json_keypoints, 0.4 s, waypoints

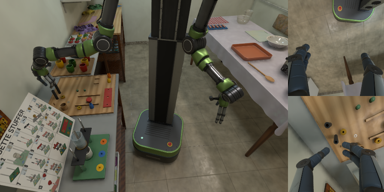R 312 -708 144, 0 1 -100, 1 100 1, 31, tips 0 -25 145, 12 24 147, -12 24 146. L 170 389 25, 0 0 -100, -100 0 0, 126, tips 0 75 145, 12 -74 147, -12 -74 147. Base. Camera 906 117 809, -68 -20 -70, -26 96 -2
{"right": {"points": [311.8, -708.9, 264.2, 311.6, -733.4, 143.9, 312.2, -682.0, 144.4], "thumb": [0.0, -24.8, 145.4], "index": [11.5, 23.6, 146.8], "middle": [-11.5, 23.9, 146.5]}, "left": {"points": [170.0, 389.0, 144.7, 97.1, 388.6, 24.6, 243.2, 389.1, 24.8], "thumb": [0.0, 75.2, 145.4], "index": [11.5, -74.1, 146.5], "middle": [-11.5, -74.1, 146.5]}, "base": [0.0, 0.0, 0.000]}

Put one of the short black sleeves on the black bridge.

{"right": {"points": [309.6, -708.7, 206.3, 309.2, -734.6, 86.4, 310.1, -683.4, 86.3], "thumb": [0.0, -24.5, 145.3], "index": [11.5, 23.4, 146.8], "middle": [-11.5, 24.1, 147.0]}, "left": {"points": [170.1, 389.3, 144.5, 97.1, 388.9, 24.5, 243.2, 389.3, 24.6]}, "base": [0.2, -0.1, 0.000]}
